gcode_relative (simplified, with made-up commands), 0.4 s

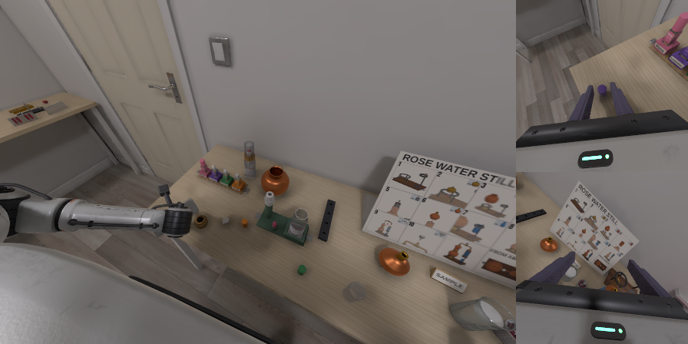R 336 -514 1056, 83 1 -55, 28 -87 41, 128. L 361 438 777, 33 62 -71, 88 -47 0, 40. Base. Head 20 46. Camera 146 27 1340, 66 23 -72, 33 -94 0

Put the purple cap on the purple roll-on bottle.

T2 G91 G1 X2.3 Y5.7 Z-10.1
